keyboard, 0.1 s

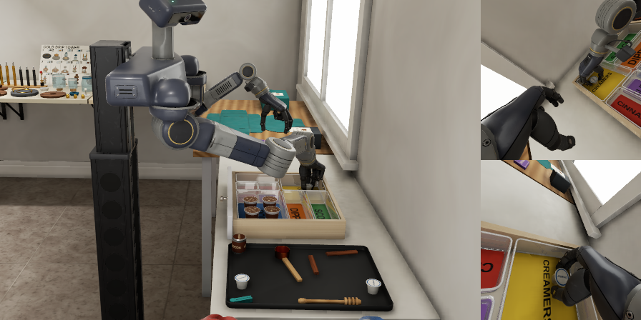R 256 722 1789, 0 100 0, 48 0 88, 32, tips 15 22 124, 23 70 125, 6 70 125, -10 43 57, -22 42 51. L 143 549 1950, 0 100 0, -97 0 24, 70, tips 15 -4 124, 24 -89 126, 6 -89 125, -10 -40 66, -21 -39 60. Base. Camera 1531, 1 33 94, 100 -2 0

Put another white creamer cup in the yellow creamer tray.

R> z10 ring 0 -1 0 little 0 -1 0
